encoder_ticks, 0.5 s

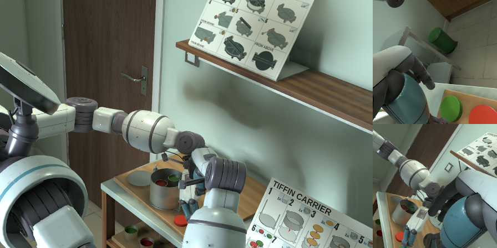R joints 41 60 23 131 108 -78 -13, 494 -291 1224, 22 36 -91, 47 77 42, 33, tips 22 31 153, 34 84 154, 9 85 154. L joints 100 24 -82 94 108 -66 -77, 641 -132 934, 17 -19 -97, 69 72 -2, 40, tips 21 -17 153, 22 -99 155, 9 -54 92. Torso joints 456. Base. Camera -379 -1217 2075, 58 66 -47, 77 -63 7
2512,2729,2306,3543,3277,1163,1903,33,22,31,153,34,84,154,9,85,154,3188,2327,1112,3119,3272,1302,1174,40,21,-17,153,22,-99,155,9,-54,92,456,0,0,2048

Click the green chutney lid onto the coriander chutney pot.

2512,2729,2307,3543,3277,1163,1903,33,22,31,153,34,84,154,9,85,154,3158,2320,1098,3092,3260,1323,1138,32,21,-22,153,22,-94,155,9,-54,93,456,0,0,2048
